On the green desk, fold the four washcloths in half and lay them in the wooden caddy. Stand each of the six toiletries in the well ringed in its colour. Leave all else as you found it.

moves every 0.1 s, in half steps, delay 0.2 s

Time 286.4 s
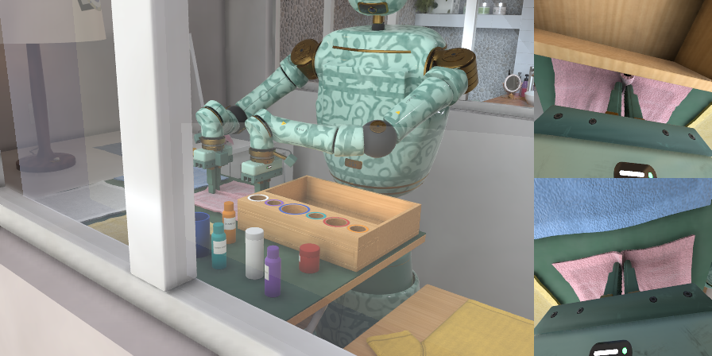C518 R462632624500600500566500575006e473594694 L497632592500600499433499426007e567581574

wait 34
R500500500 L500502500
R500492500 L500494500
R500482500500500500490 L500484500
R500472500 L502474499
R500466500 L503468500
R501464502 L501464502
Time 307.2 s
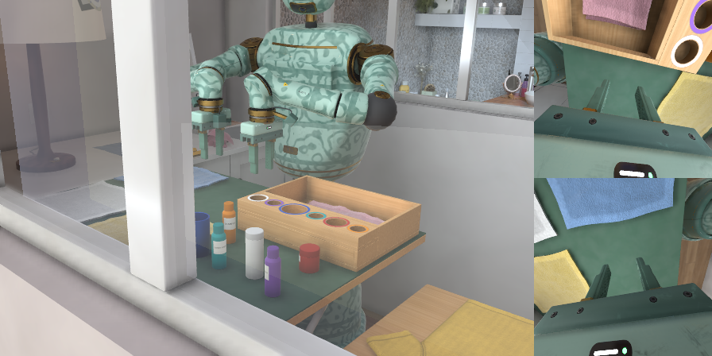C518 R460605623500600499567500574046e429563688 L495605591500600500432500426046e565564580

R445506552e468508558 L446504551e438510523
R445508552503502500500e471506559 L445506552
R446508554e475508560 L443508553500502500500
R443514559 L441512558
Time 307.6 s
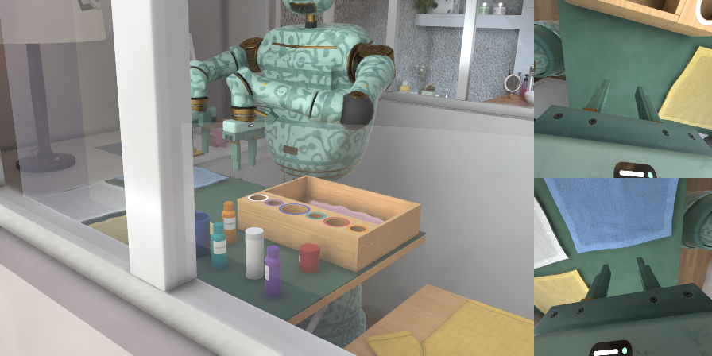C518 R448607634500600499568501573046e422565701 L483607602500600500432500427046e552565584

R438516560500502500500 L437514559
R437520561 L434520561501502502500
R437522561 L435522560
R440522559 L440522556
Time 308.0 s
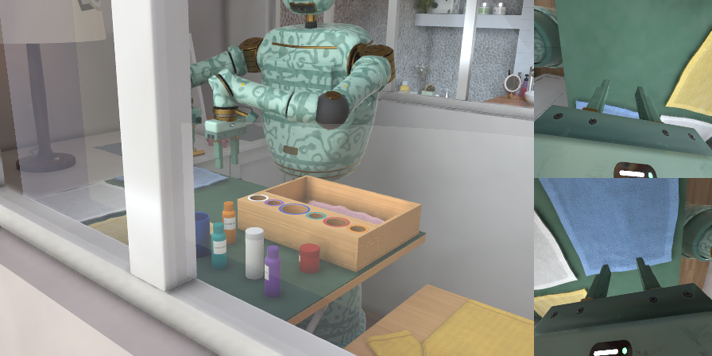C518 R436609646500600500569500573046e417567716 L471609613501600500431500427046e538566591

R444524555501502502500 L443524553
R454524547 L451524547498502501500e457518555
R460524539 L458524541
R466522531e506516535 L467524533
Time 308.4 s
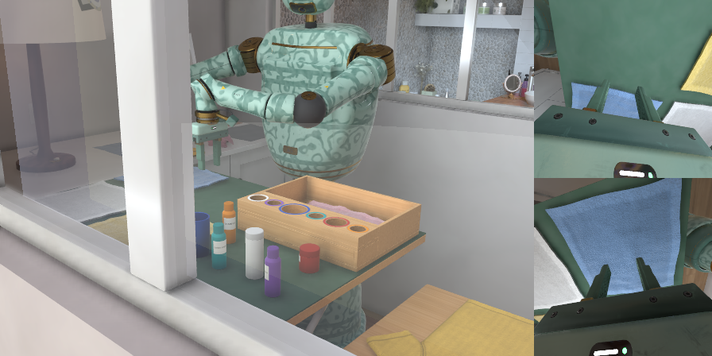C518 R423614659500600500569500572046e415569730 L457614625501600500431501428046e525568602

R471524527 L471524527
R475526526 L475524523
R477526522 L477526522
R480524520 L480526520
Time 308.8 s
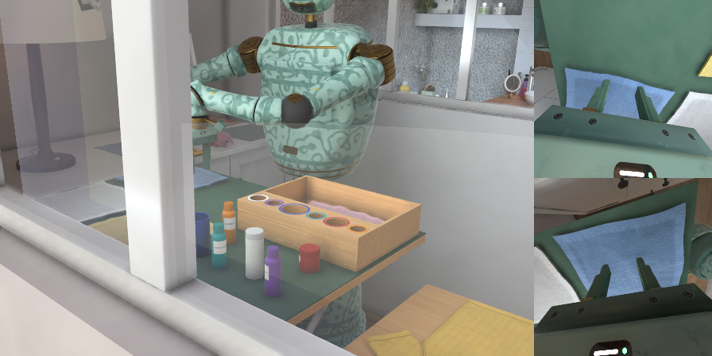C518 R415620666500600500570500572046e416572738 L450620633501600500430500428046e518571612

R483526517 L483526517
R488524513 L488524513
R494522508 L492522509
R498520504 L497520503
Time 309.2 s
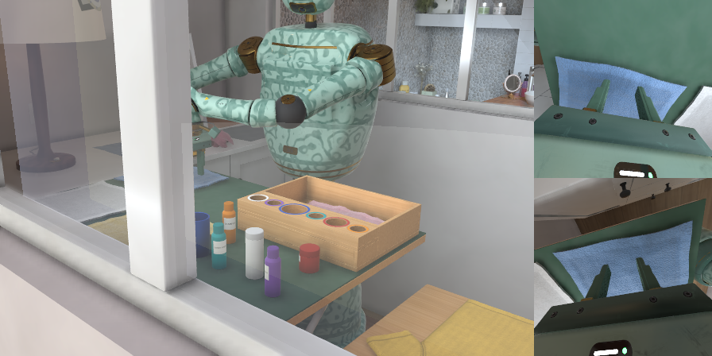C518 R411625671500600500570500572046e417574743 L445625637501600500430500428046e515573619

R501520502 L500520500
R500518500 L500518500501500502500
R500516500 L501516502
R500512500 L501512502
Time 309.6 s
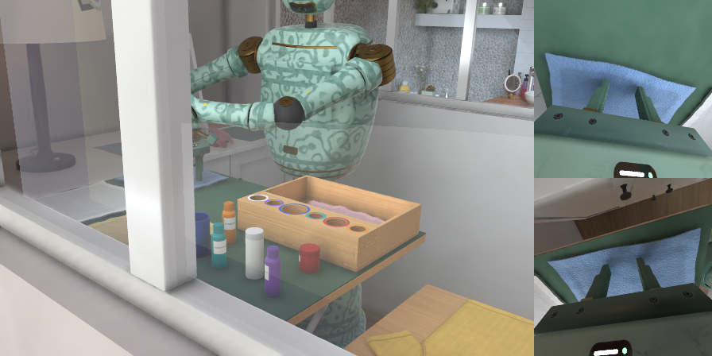C518 R410630672500600500570500572046e418576744 L444630638501600499430500428046e514574622

R503508500 L501510502
R503508500
hold
hold
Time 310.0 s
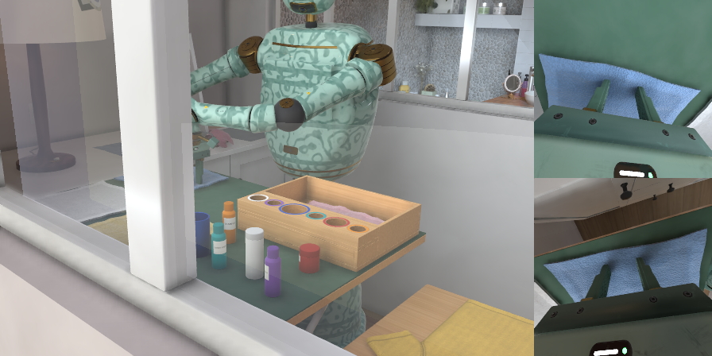C518 R409632672499600500570500572046e419577744 L444632638500600500430500428046e515575623

R503508500500500497494 L501508502500500500494
hold
hold
L502508499502500499500
R501508502500500500492 L502508499502500499493
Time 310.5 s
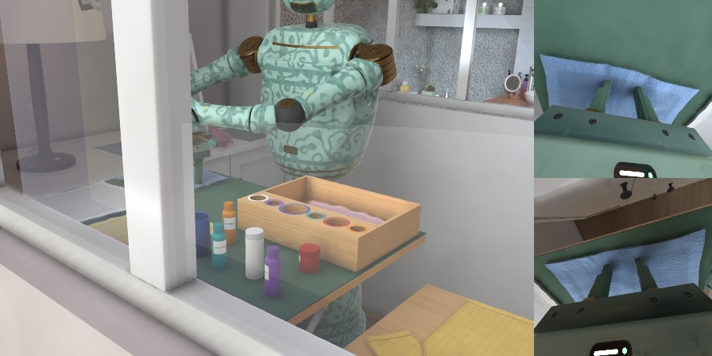C518 R410632672500600500570500572041e419577744 L444632638499600499430499428041e515575622

hold
hold
hold
R500508500502500499494 L502508499500500500492
hold
